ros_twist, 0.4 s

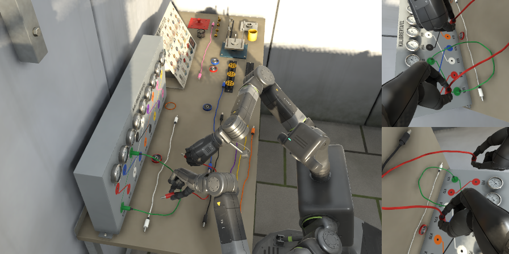R 554 -34 147, 59 -39 -71, 45 89 -11, 3, tips 15 34 124, 16 59 125, 7 45 63, -10 43 56, -22 42 51. L 581 156 183, 62 27 -74, -45 89 -5, 2, tips 14 -34 125, 16 -59 126, 7 -45 63, -10 -43 56, -22 -42 51. Base. Camera 408 823 1182, 12 -70 -71, -99 -16 0

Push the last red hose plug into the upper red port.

right_twist: {linear: {x: 0.051, y: 0.207, z: -0.015}, angular: {x: 0.05, y: -0.07, z: 0.53}}
right_gripper: {position: 0.000}
right_thumb: {thumb_x: 0.002, thumb_y: 0.028, thumb_z: -0.015}
right_index: {index_x: 0.004, index_y: -0.024, index_z: -0.013}
right_middle: {middle_x: 0.000, middle_y: 0.000, middle_z: 0.000}
right_ring: {ring_x: 0.000, ring_y: 0.000, ring_z: 0.000}
right_little: {little_x: 0.000, little_y: 0.000, little_z: 0.000}
left_twist: {linear: {x: 0.065, y: 0.066, z: 0.037}, angular: {x: -0.09, y: -0.14, z: -0.51}}
left_gripper: {position: 0.000}
left_thumb: {thumb_x: 0.000, thumb_y: 0.000, thumb_z: 0.000}
left_index: {index_x: 0.001, index_y: -0.002, index_z: 0.000}
left_middle: {middle_x: 0.000, middle_y: 0.000, middle_z: 0.000}
left_ring: {ring_x: 0.000, ring_y: 0.000, ring_z: 0.000}
left_little: {little_x: 0.000, little_y: 0.000, little_z: 0.000}
cmd_vel: {linear: {x: 0.000, y: 0.000}, angular: {z: 0.000}}
